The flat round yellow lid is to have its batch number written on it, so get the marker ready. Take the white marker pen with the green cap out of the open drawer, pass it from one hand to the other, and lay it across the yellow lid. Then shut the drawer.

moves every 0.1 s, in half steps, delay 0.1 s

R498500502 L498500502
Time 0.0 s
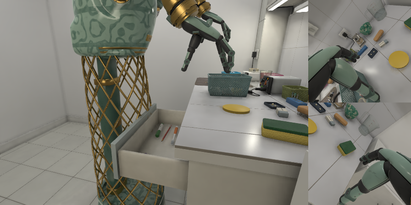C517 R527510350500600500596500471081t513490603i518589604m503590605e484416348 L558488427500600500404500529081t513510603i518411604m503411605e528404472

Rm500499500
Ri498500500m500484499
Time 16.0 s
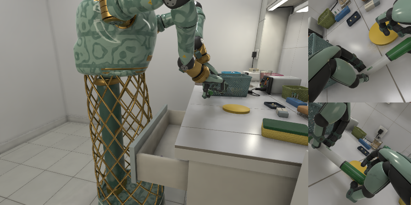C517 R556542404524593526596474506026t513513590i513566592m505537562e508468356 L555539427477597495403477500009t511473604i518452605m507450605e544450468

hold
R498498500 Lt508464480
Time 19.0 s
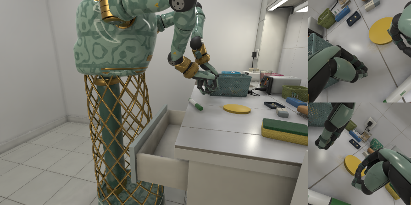C517 R551540404528595511596473487000t515533590i517542591m505537561e513468362 L555539427477597495403477500000t513463604i519455606m504460605e544450468

Rm500500498 Lt498538501i496461498m502506466
Rm500500498 Lt499537498i495468496m501500469
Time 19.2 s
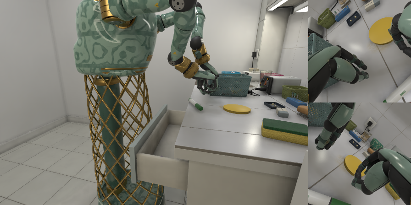C517 R551540404528595511596473487000t515533590i516542591m505537559e513468362 L555539427477597495403477500004t513472606i519445608m504465596e544450468

Lt501526497i496480496m500495479
Lt501514497i497492498m500496491
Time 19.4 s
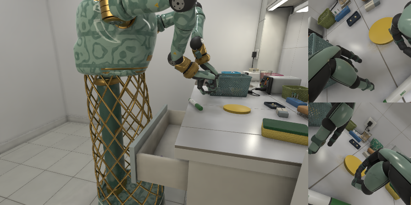C517 R551540404528595511596473487000t515533590i516542591m505537558e513468362 L555539427477597495403477500040t511497606i516419606m505468571e544450468

hold
Rt500502499i500498499
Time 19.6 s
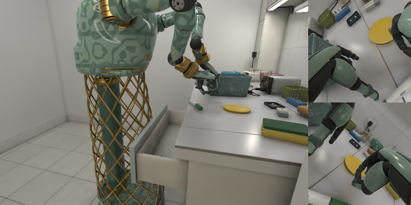C517 R551540404528595511596473487000t515533590i516542591m505537557e513468362 L555539427477597495403477500058t512508604i514411604m505464563e544450468

Lt501500500
R498492490502500500500t500499500i500502500 Lt500492501i500508501
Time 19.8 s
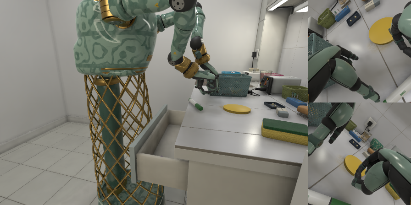C517 R551540404528595511596473487000t515533590i516542591m505537557e513468362 L555539427477597495403477500060t512510603i513411604m505464562e544450468

R499480474504500499500t498488502i498514502m500500502 Lt500489497i500511496
R500468457506500501500t498479501i497523501m500499503 L492502502t500486491i500513491
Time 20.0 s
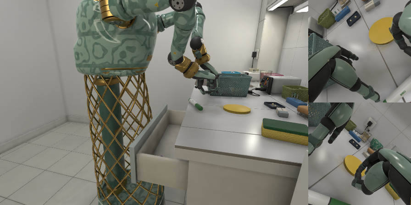C517 R551540403528595511595473487000t514533591i516543591m505537557e512467361 L555539427477597495403477500057t513508604i513414605m505464562e544450468

R500460445506500501500t498478500i497523500m500499503 L485504499499498496500t500488487i500512487
R499458443508500498500i498516498m500500503 L479506498t500489489i500510490
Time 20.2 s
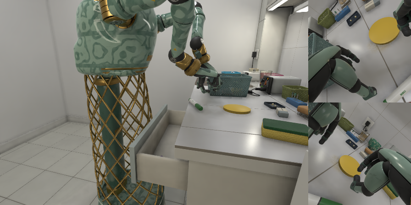C517 R551536399528595513596474486009t513523592i514554593m505536559e509463356 L555539427477597495403477500042t513498601i513424601m505464562e544450467

R500460445508502498500t500493499i499508499 L473510497499498496500t501489494i501510495
R501464453506502501500i500503499 L469512498499496494500t500498499i500501499
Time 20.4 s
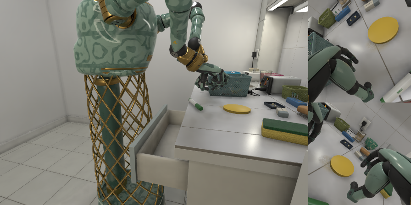C517 R551532392528595516595474485028t512511591i513567592m505536561e503459351 L553540426479598494402479499031t513491593i513432593m505464562e544451466

R501470461504500501500 L465514499498496492500t500490498i501509498m500500498
R499480476502500500500 L463518497498496490500t500498499i500502499m500499500
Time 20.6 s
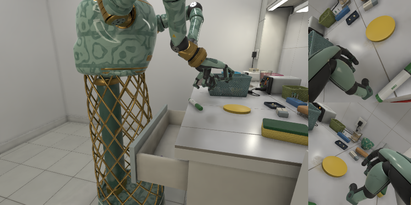C517 R552528387528594519595475484031t512509591i513570591m505536562e497455347 L549541426481598494402481498024t513486591i513436592m505464562e543452464

R498492492 L460522495498494488500t500492498i501509498m500500499
L462524495495494487500t501501500i500499501m500500501
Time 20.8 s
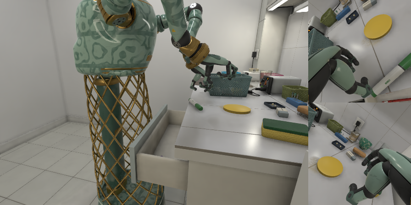C517 R552525383528594520595475484032t513509591i513570591m505536562e493453345 L546543425485599493401484496018t513482590i514439590m505464561e543454461

R498500502500500500500 L468522494495494487500t500499500i500504500m499500500
L477520496498494488500t500502500i499497501m500500501
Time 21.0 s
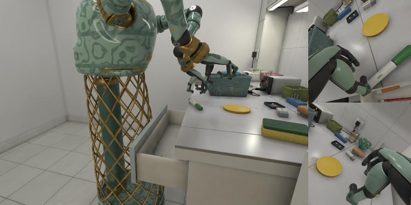C517 R552525383528594520595475484032t513509591i513570591m505536562e493453345 L542545424490599491401489494015t513481590i514442590m505464562e542458457

L485518497498494490500
L491518498499496494500
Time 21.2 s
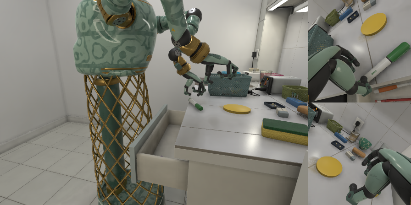C517 R552525383528594520595475484032t513509591i513570591m505536562e493453345 L539548423495599490401494492016t513482590i514442591m505464562e540462453

L494522501
L498524502i500499500
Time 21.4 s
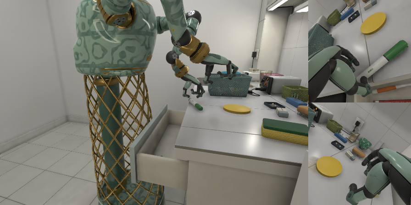C517 R552525383528594520595475484032t513509591i513570591m505536562e493453345 L539550423497599489401496490018t513482590i514439591m505464562e539464451

L499522504
L498518502
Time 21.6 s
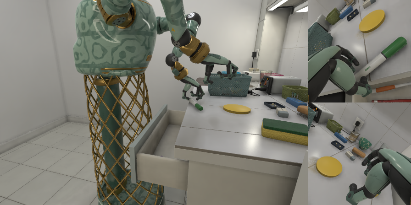C517 R552525383528594520595475484032t513509591i513570591m505536562e493453345 L538552423497599489401496490019t513482590i514439591m505464562e539466451

L498514502e503522507
L498510502
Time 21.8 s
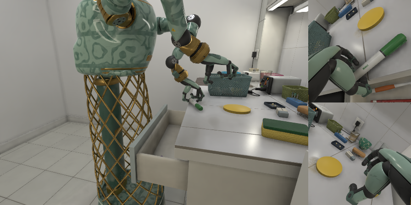C517 R552525383528594520595475484032t513509591i513570591m505536562e493453345 L538554423497599489401496490019t513482590i514438591m505464562e539468450

hold
hold
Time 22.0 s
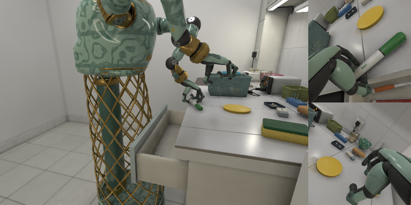C517 R552525383528594520595475484032t513509591i513570591m505536562e493453345 L538555423498599489401497490019t513482590i514438591m505464561e540470451

hold
Li500501500
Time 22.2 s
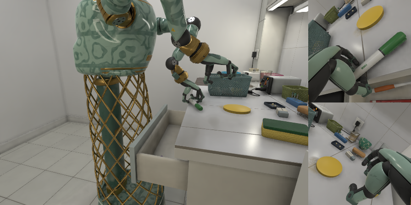C517 R552525383528594520595475484032t513509591i513570591m505536562e493453345 L538555423498599489401497490019t513482590i514438591m505464561e540470451

Lt501496500i501505500
hold
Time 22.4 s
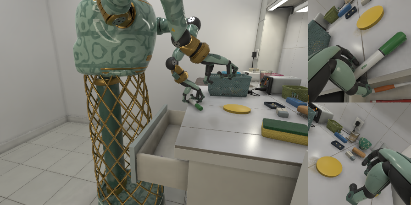C517 R552525383528594520595475484032t513509591i513570591m505536562e493453345 L539555423498599489401497490019t513482590i514438591m505464561e540470451

Li501505500
Lt500498500i500505500
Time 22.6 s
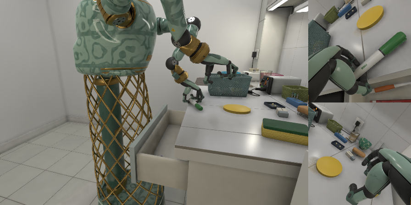C517 R552525383528594520595475484032t513509591i513570591m505536562e493453345 L539555423498599489401496490015t514480590i514442591m505464561e540470451

Lt500498500i500505500
Lt500498500i500505500
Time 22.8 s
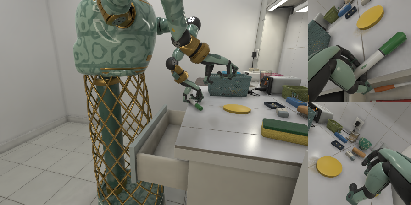C517 R552525383528594520595475484032t513509591i513570591m505536562e493453345 L539555423498599489401496490012t514478590i515444591m505464561e540470451

Lt501497500i501505500
Lt501497500i501505500
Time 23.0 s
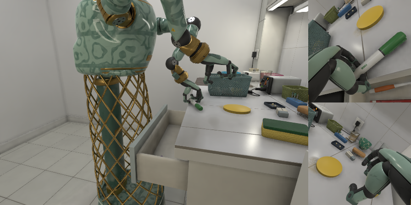C517 R552525383528594520595475484032t513509591i513570591m505536562e493453345 L539555423498599489401496490009t514477590i515447591m505464561e540470451

Lt500499500i500501500
Lt500494498i501506497m500500501
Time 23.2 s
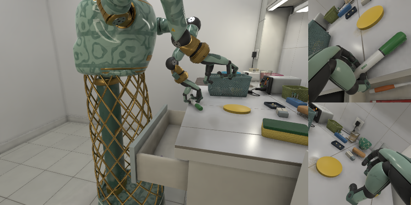C517 R552525383528594520595475484032t513509591i513570591m505536562e493453345 L539555423498599489401496490006t515476590i515450592m505464561e540470451

Lt501488494i502512492m500500498
Lt502483491i504516489
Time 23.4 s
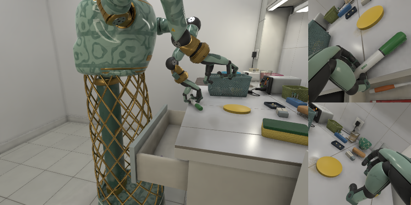C517 R552525383528594520595475484032t513509591i513570591m505536562e493453345 L539555423498599489401496490006t514475590i515450592m505464561e540470451

L498494502t502484492m500500498
L498482502t502483491i503515491m500500498
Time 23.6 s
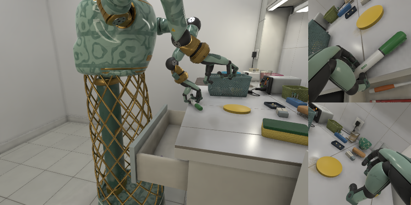C517 R552525383528594520595475484032t513509591i513570591m505536562e493453345 L538556423497599490401496490004t515474589i515451590m506463559e540470451

L504474501498502500500t502483492m500500497
L512470500499504504500
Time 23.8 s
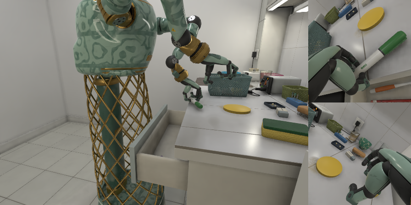C517 R552525383528594520595475484032t513509591i513570591m505536562e493453345 L539553423497599489401496490004t515474589i515451590m506463557e540469452

L524470499500508508500i503516491m500500497
L536474497500512512500
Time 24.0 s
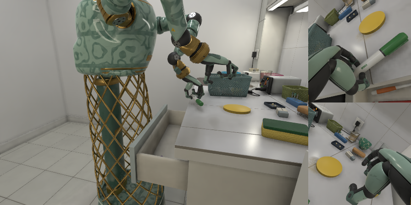C517 R552525383528594520595475484032t513509591i513570591m505536562e493453345 L540550422495599489400494492004t514474590i516451591m506463556e541465453

R502500512 L546474497501516514500
R507500523 L556470495499518518500i503516490m500499499
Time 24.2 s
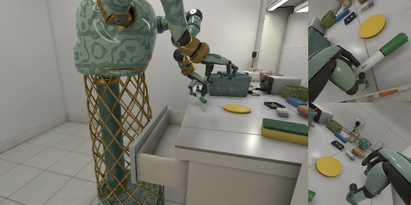C517 R552525383528594520595475484032t513509591i513570591m505536562e493453345 L544548422491599490401490496004t514474590i516451591m506463554e542461457

R509500535 L558470495499520518500
R508500541 L556472493499518516500
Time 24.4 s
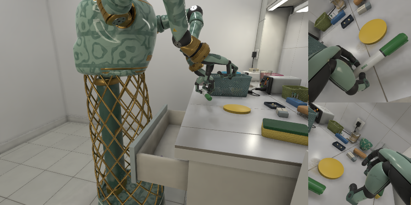C517 R553525386528594520595475484032t513509591i513570591m505536562e495453346 L551544421481598491402481505004t514474590i516451591m506463554e543456462

R508498541 L548476495499516515500
R507498535e527508523 L540478494498514513500
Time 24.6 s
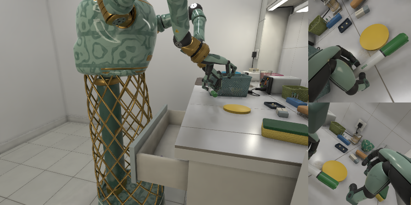C517 R554525391528594520595475484032t513509591i513570591m505536562e499453349 L557541420474596492404475511004t514474590i516451591m506462553e544453465

R505500526e517508513 L524484497500510508500
L508494500
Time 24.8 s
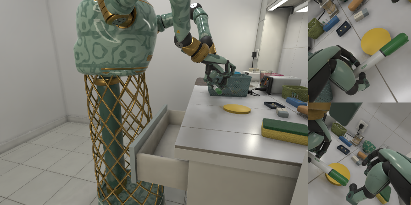C517 R555525394528594520595475484032t513509591i513570591m505536562e502453352 L561539419470595493406471516004t514474590i516451591m506462553e544452466

hold
hold
